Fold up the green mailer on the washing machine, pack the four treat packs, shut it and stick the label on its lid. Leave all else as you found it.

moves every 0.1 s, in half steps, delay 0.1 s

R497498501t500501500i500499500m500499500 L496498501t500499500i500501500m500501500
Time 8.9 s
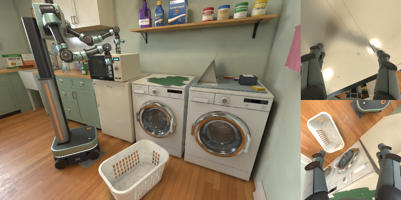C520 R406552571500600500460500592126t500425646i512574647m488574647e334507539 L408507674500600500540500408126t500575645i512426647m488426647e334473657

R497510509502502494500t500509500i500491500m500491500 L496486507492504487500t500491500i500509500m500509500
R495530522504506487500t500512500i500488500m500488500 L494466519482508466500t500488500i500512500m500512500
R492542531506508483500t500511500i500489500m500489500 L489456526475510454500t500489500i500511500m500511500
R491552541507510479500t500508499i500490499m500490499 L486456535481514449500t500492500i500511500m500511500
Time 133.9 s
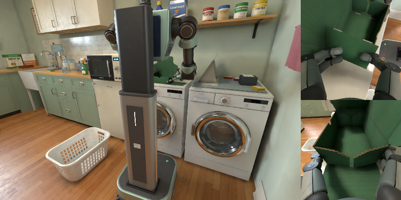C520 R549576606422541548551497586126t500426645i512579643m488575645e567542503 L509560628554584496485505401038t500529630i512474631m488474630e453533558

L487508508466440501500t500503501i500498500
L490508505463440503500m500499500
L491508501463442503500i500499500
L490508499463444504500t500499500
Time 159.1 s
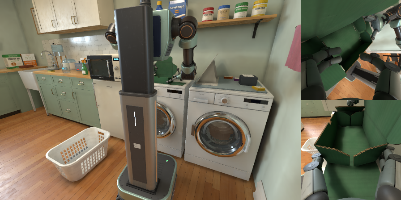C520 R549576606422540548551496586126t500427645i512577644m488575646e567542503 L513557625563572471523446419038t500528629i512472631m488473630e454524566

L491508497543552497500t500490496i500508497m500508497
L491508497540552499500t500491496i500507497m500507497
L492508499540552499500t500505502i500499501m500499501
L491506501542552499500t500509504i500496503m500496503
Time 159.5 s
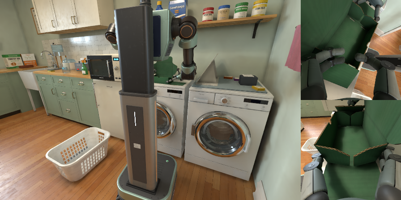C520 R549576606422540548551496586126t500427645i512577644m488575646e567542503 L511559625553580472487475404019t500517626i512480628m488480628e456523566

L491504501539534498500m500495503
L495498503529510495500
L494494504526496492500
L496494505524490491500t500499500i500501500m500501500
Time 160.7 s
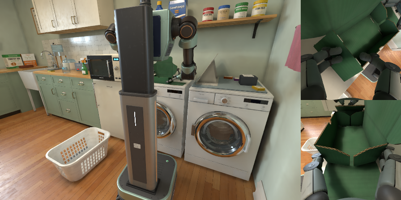C520 R549576606422540548551496586126t500427645i512577644m488575646e567542503 L506562630553585497534476409039t500529630i512472631m488473631e451533558

L489506494462446506500
L489506494460446508500m500499500
L493504496471460505500
L497500497487482502500m500499500
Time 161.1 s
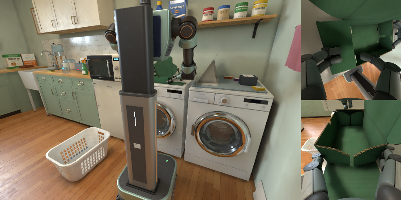C520 R549576606422540548551496586126t500427645i512577644m488575646e567542503 L504564629551586494567456440040t500529630i512472630m488473631e450532559

hold
hold
L503500497t500499500i500501500
L515508494502500501500
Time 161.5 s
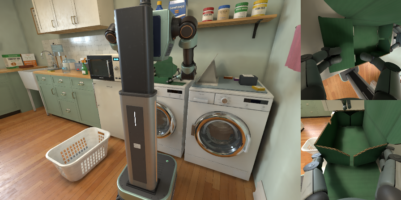C520 R549576606422540548551496586126t500427645i512577644m488575646e567542503 L503564629551586493569454444040t500529630i512472630m488472631e450532559

L525518489504500501500i500501500
L528530492508498501500t500498499i500501500m500501501
Ri500496501m500483505 L527540501515498501500t500496498i500503499m500501502
L522548509521496501500t500494498i500505499m500500504
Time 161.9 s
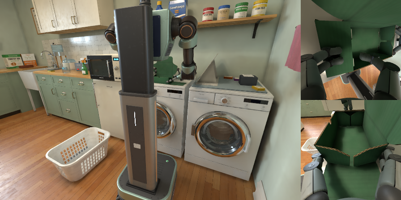C520 R550576605423541548552496586126t500427645i512577644m488575646e567542503 L507565630549587499571459442035t500528629i512473630m488478624e453533557

Rt500514504 L523554514523494499500t500496499i500503499m500497506
Rt500512504i500497502m500484505 L524560516526492498500t500502501i500498501m500492509
Rt500508503i500500501m500487505 L528564518524492497500i500496503m500489513
Rt500504501i500501500m500488504 L527566515520494498500m500486516
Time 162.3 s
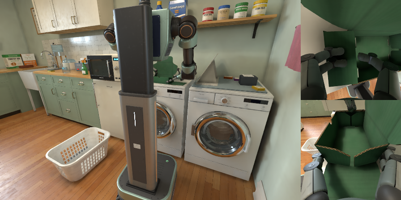C520 R550575605423541549552496585126t500428646i512578644m488576645e568541504 L509568634546586522575476439026t500525629i512478628m488486617e456537552

Rt500509503i500494503m500482506 L525570515517494499500t500501501i500495505m500483519
Rt500514504i500489505m500477507 L522574511513492500500i500495504m500481521
R504506508498500499500t500514504i500489504 L503506509498500499500t500498500i500497504m500480523
L501506503492504499500m500478524
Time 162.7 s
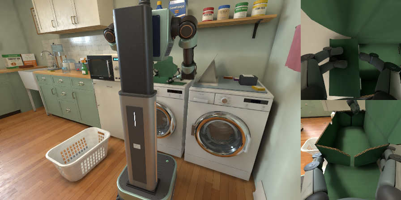C520 R550575605423541550553496585126t500428646i512578644m488576645e568542503 L510568639541583537579488440030t500527630i512474631m488485617e459540546

Ri500492503 Li500501500m500480517
Rt500516504i500495502m500481505 Li500502498m500483512
R497502501 L504526493497500495500i500502498
Rt500513504i500498501m500484505 Li500502499
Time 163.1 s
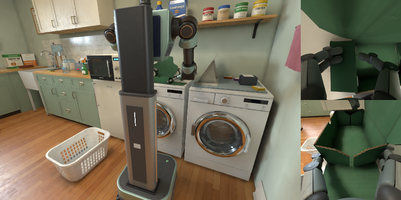C520 R551576605424541550553496585126t500427645i512576645m488574646e568542503 L510566640540584535578488439036t500525629i512475631m488469633e459539548

Rt500511504i500498501m500485505 Lm500498503
Rt500507503i500501500m500488504 Lm500501501
Rt500506502i500502499m500490503 Lm500504500
Rt500509503i500499500m500488504 Lm500507498
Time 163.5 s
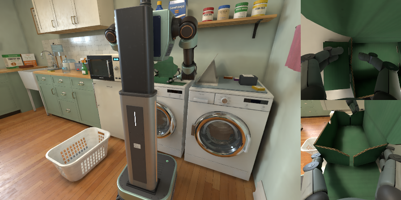C520 R551576606423541549553496585126t500426645i512578644m488574646e568542503 L511570639542584534578486439039t500525629i512476631m488462639e459539547

R497502497499500502500t500510503m500487504 Lm500508497
Rt500510503i500496502m500486505 Lm500508496
Rt500511504m500485505 Lm500508495
Ri500496502m500484505 Lm500508494
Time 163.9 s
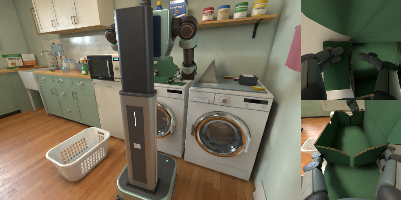C520 R550576606423541549553497585126t500427645i512578644m488575646e568542503 L511570639542584534578485439034t500525629i512476631m488471636e459539547

Rt500515504i500493503m500480506 Lm500507494
Rt500516504 Lm500505495
Rt500516504i500492503m500479506 Lm500501499
Ri500493503 Lm500498501
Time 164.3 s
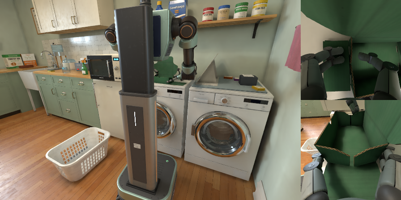C520 R550576606423541549553497585126t500428646i512577644m488575646e568542503 L511570639542584534578485439030t500525629i512476631m488478629e459539547

Rt500515504
Ri500494502m500480506 Lm500497502
hold
hold
Rt500513504i500495502m500482506 Lm500498501
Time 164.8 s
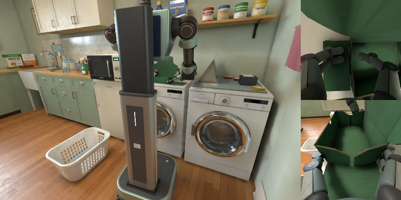C520 R550576606423541549553497585126t500428646i512577644m488575646e567542503 L511569639542584534578485439031t500525629i512476631m488476630e459539547

Rt500509503i500499501m500485505 Lm500498501
Rt500505502i500501500m500488504 L499496497t500499500i500501500m500499501
Rt500505502i500501500 L497486497t500496498i500504498m500503499
Rt500510503i500496502m500484505 L494478498t500491496i500507497m500508497
Rt500516504i500492503m500481505 L492474497t500487494i500511495m500511495
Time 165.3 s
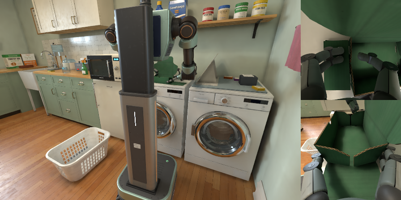C520 R550576606423541549553497585126t500426645i512579644m488575646e567542503 L510568639542584534578485439028t500523628i512478630m488477630e459539547

Rm500481506 L491476495496502499500t500490496i500508497
Rt500514504i500495502m500483505 L484478492484504497500t500498500i500502500m500502500
Rt500511503i500497501m500485505 L475480492472508495500t500509504i500492503m500493503
Rt500507502i500500501m500487504 L471482492468510494500t500514505i500489504m500489504
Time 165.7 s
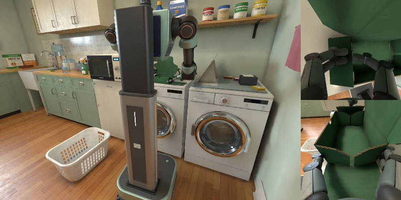C520 R550576606423541549553497585126t500427645i512577644m488575646e567542503 L508563638544586527577479439011t500513625i512486627m488485627e457538550

Rt500509503i500498501m500484505 L471482492466510493500t500510504i500492503m500492503
R499500497t500514505i500494503m500481506 L472482491466508493500t500509502i500492501m500492501
Rt500512504i500494502m500484505 L476484490472508495500
Rt500510503i500497501m500486505 L485490493484506497500
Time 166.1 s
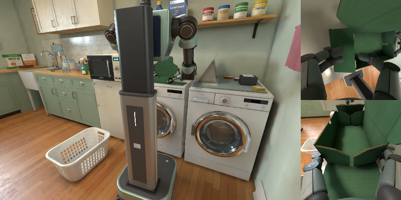C520 R550576606423541549553497585126t500427645i512577644m488575646e567542503 L502560636550587502571461441034t500526629i512475631m488475630e451531560

Rt500509503i500499501
hold
Rt500512503i500496501m500483505
Rt500512504i500495502
L500498500
Rt500512504 L498498499
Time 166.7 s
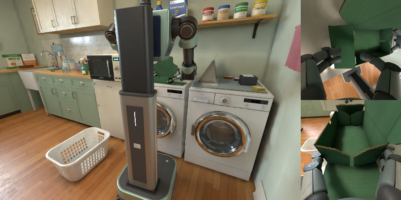C520 R550576606423541549553497585126t500427645i512577644m488575646e567542503 L501559635550586497569458442040t500529630i512472630m488472630e449529563

Ri500497501m500484505
Rt500510503i500498501m500485505
Rm500486505
Rt500509503
Rt500512504i500496502m500483506
L496500499498500499500t500503500i500497500m500498500
Rm500482505 L491500501495500496500t500501500i500499500m500499500
Rt500511503i500497501m500484505 L489498503494502494500t500505501i500495501m500495501
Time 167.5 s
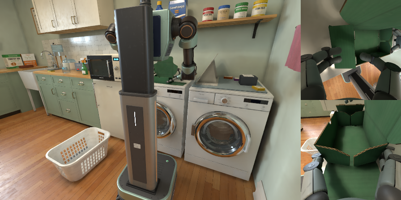C520 R550576606423541549553497585126t500427646i512578644m488575646e567542503 L500559635551586497569457442040t500529630i512472630m488472630e449528563

Rt500510503 L491498501494502494500t500501500i500499500m500499500
Ri500498501 L491498501491502495500t500505504i500494504m500494504
L491498501491502495500t500503503i500498502m500498502
Rt500511503i500497501m500484505 L491498501493502496500t500506506i500495506m500495506
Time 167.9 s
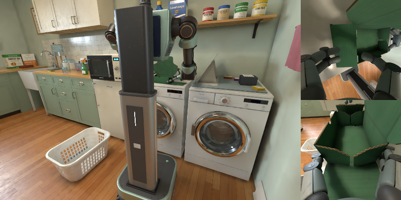C520 R550576606423541550553497585126t500427645i512577644m488575646e567542503 L498559636554584491567451444047t500533631i512468631m488468631e447526565

L489498501493502496500t500503503i500499501m500498501
L489500501493502496500t500505507i500494508m500494508
L491502501491502495500t500502504i500498503m500498503
L493506502492502493500t500505507i500494509m500494509
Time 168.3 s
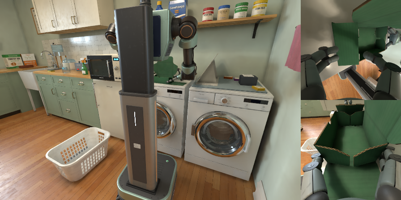C520 R550576606423541550553497585126t500427645i512577644m488575646e567542503 L496559637557581486564446446058t500538637i512464636m488463636e445523568

L494512500492502493500t500502503i500499502m500499502
L494514500491502495500t500505505i500496506m500496506
L493514502491502495500t500500501i500499501m500499501
L496516501491502495500t500504502i500494504m500494504
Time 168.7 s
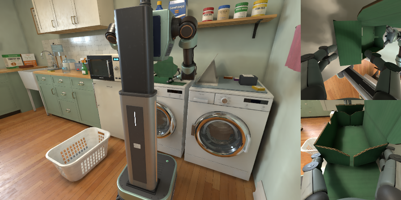C520 R550576606423541550553497585126t500427645i512577644m488575646e567542503 L495562637560577479560439449067t500543643i512459643m488459643e445520571

L496516501493502496500t500504501i500495502m500495502
L504518493495500496500
L515524486496500499500t500501500i500500501m500500501
L525512483i500501500
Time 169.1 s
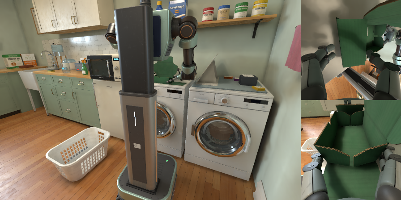C520 R550576606423541549553497585126t500427645i512577644m488575646e567542503 L495566637563573474557434452078t500548645i512453647m488453647e446515574

Ri500498501m500485505 L525490483t500498500m500501500
Rt500505502i500499501m500493503 L520480484501500498500t500497500m500501499
Rt500499500i500501500m500501500 L516482484501500496500t500491500i500505500m500506500
Rt500498500i500501499m500501499 L515484486501500496500t500484499i500511500m500511500
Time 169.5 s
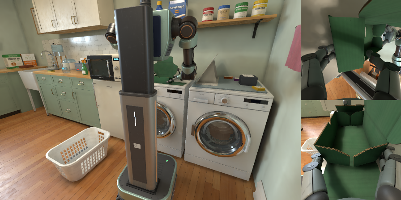C520 R550576606423541549553497585126t500427645i512578644m488575646e567542503 L499566634563573473557433452076t500547645i512453647m488454647e447518571

L515490488503500497500t500479497i500516499m500516499
L515494488504500499500t500485498m500512499
L515500488506500502500t500490498i500510499m500509499
Rt500503502 L515502488508500503500t500499500i500503500m500502500
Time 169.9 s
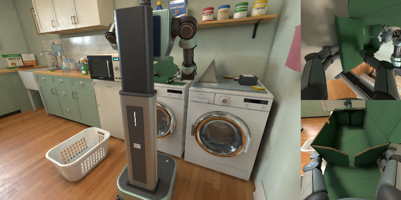C520 R550576606423541549553497585126t500422644i512580643m488578644e567542503 L503564632564572475556433451043t500527643i512466646m488467646e448522569

Rt500504502 L515502488508498503500t500498499i500503499m500502499
Rt500503502i500503499m500500501 L516504489508498503500t500504501i500498500m500497500
Rt500506502i500501500m500497501 L516508489509498503500t500505499
Rt500510504i500496502m500493503 L516508491511498504500t500510500i500494501m500494501
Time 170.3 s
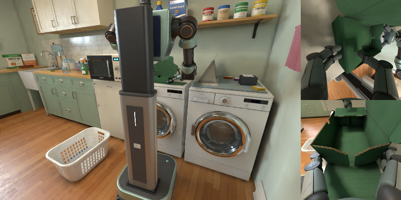C520 R550576606423541549552497585126t500423644i512581642m488579644e568542503 L506565630563575480558438448038t500525643i512469646m488470645e449526565

Rt500514505i500490504m500489504 L514510490509498503500t500511500i500493501m500493501
Ri500489504m500489504 L511506493506498502500t500508500i500495500m500495500
Ri500492503 L506502496504500501500t500504499
Rm500489503
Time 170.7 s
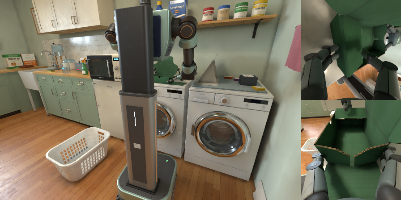C520 R550576606423541549553497585126t500427646i512578643m488577645e568542503 L509567629561578486560443444057t500536643i512461646m488462646e450530561

Rt500507502i500498501m500493502
Rt500504501i500501500m500496501
Rm500496502
Rt500502501i500501500m500497502
Rt500501501 L497500501505498504500
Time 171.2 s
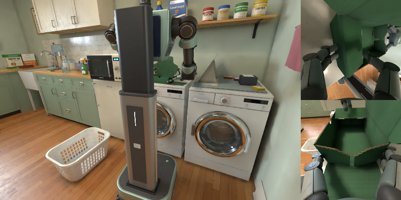C520 R550576606423541549553497585126t500426646i512579643m488577644e568542503 L509567629561578487560444444059t500537642i512461646m488461646e451530561

Rm500497501 L498502506510496508500
Rt500501501i500501500m500498501 L501506504511496510500
Ri500499500m500497501 L504512506515494511500
Rt500503501i500497501m500496502 L509518505519494513500
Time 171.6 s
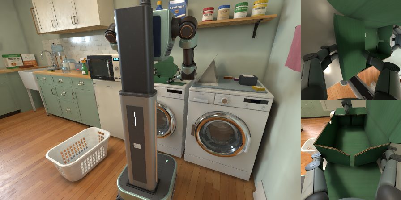C520 R550576606423541549553497585126t500424645i512581642m488578644e567542503 L508569631556583494565452442059t500537642i512461646m488461646e452532559

Rm500495502 L510520508523494514500
Rt500505502i500496502m500494503 L513520513525492508500
Rt500507502i500495502m500491503 L511522516524492504500m500500499
Rt500509503i500493503m500489504 L510528520524492504500
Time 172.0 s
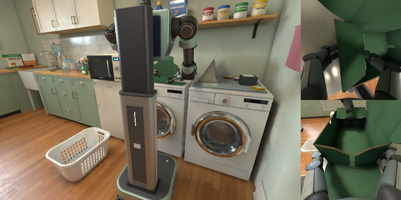C520 R550576606423541549553497585126t500425646i512580643m488578645e567542503 L511572633551586511571466438062t500541641i512461646m488461646e455535554

Rt500508503m500491504 L508526520523492506500t500495500i500501500m500501500
Rm500492503 L507516517523492506500t500494499i500502499m500501500
Ri500496502 L504514514521490507500t500494499i500503499m500502500
Rt500508502i500495503m500490504 L504512512520490504500t500495499m500502499
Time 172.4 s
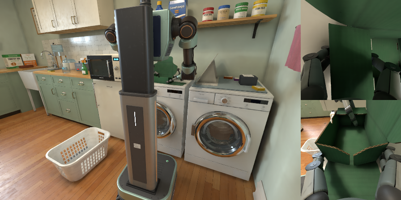C520 R550576606423541549553497585126t500426646i512577644m488576645e567542503 L513577638546584528576480438057t500537641i512462646m488463645e458539548

Rt500506501i500497502m500493503 L507514511519492506500t500501500i500499500m500498500
Rt500504500i500498501m500494502 L504512508514492509500
Rt500503500i500498501m500494502 L503510505508492509500t500502500i500499500
Ri500499500m500495502 L498508506506492508500
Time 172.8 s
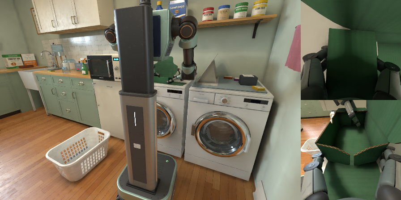C520 R550576606423541550553497585126t500427645i512578644m488576645e567542503 L513578641538583541581492441055t500536641i512462645m488466644e461541544

Rt500502501m500496502 L497508503504492508500
Ri500500501 L497506501
Ri500500501m500496502 L498506499500498500500
Rm500496502
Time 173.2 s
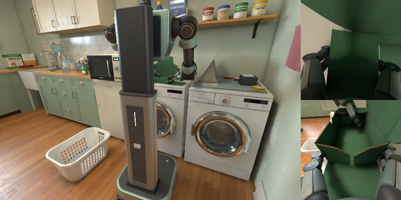C520 R550576606423541550553497585126t500427645i512580643m488577645e567542503 L513579642533583545583497445055t500537641i512462645m488466644e464541542

hold
Rt500502500i500498500 L501504498m500498501
Lm500499500
Lt500501502i500499502m500499502
Rm500496502 Lt500503504i500497502m500497503
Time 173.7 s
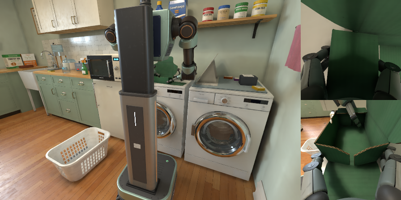C520 R550576606423541550553497585126t500427645i512580643m488578645e567542503 L513579642533583546583498445055t500537641i512462645m488466644e464541542

Lt500504504i500496502m500496504
L501506498t500507503i500494501m500492503
Ri500499501 Lt500511502i500493500m500485502
Lt500512501i500493499m500480501
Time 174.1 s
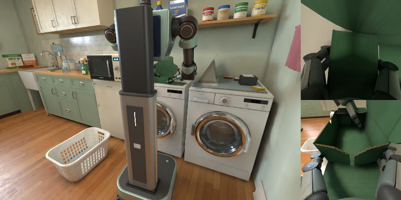C520 R550576606423541550553497585126t500427645i512580643m488579645e567542503 L513578642532583546583498445062t500541645i512458647m488466646e464541542

Lt500510500i500495499m500477500
Lt500503499i500496499m500478499
Lm500481499
Rt500502501 Lt500498500m500485499
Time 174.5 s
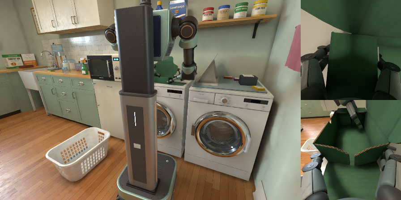C520 R550576606423541550553497585126t500427645i512580643m488578645e567542503 L513578642532583546583498445085t500553646i512451647m488451647e464541542

L495504496m500490499
L491492491m500494499
L485476487m500494499
L485464487t500495500i500504500m500505501
